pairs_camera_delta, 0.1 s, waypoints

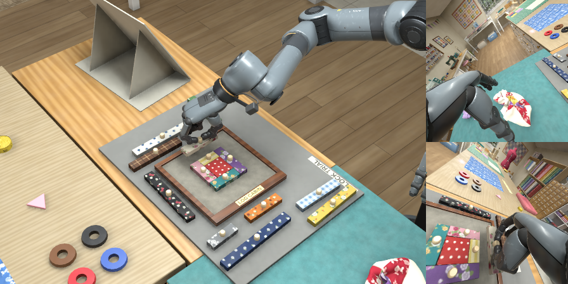R -35 -4 1488, -7 72 69, -98 9 -20, 1, tips 17 33 107, 25 56 108, 6 45 64, -13 42 57. L 404 57 1116, 0 71 70, 58 -57 58, 96, tips 17 13 122, 29 -106 123, 6 -107 125, -18 -107 121. Camera 1114, 0 -71 -70

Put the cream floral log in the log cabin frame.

R: position x=-1 y=+3 z=+2 grip=-1 thumb thumb_x=+2 thumb_y=+6 thumb_z=-2 index index_x=-1 index_y=-4 index_z=-3 middle middle_x=+0 middle_y=+0 middle_z=+0 ring ring_x=+0 ring_y=+0 ring_z=+0 | L: position x=+0 y=+0 z=+0
